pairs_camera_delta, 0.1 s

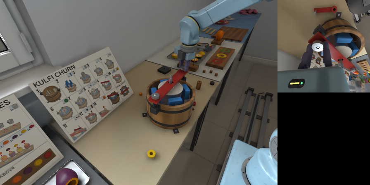R 222 -115 706, 6 78 62, 38 55 -74, 29. Base. Camera 564, -6 -78 -62

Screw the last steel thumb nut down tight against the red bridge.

position x=-5 y=+1 z=+0 rotation rx=+1.8 ry=+20.3 rz=+16.2 grip=-9 | base forward=+0 left=+0 turn_left=+0.0
